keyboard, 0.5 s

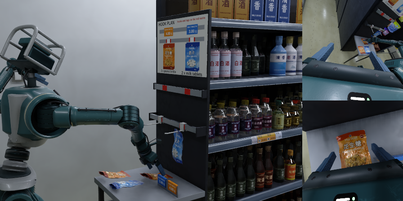R 26 599 1591, 43 86 27, 54 0 -84, 110. L -635 164 1911, 87 49 2, 18 -29 -94, 110. Base. Camera 649, 0 15 99, 100 0 0

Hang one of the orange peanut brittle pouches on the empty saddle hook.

R> d7 f33 w5
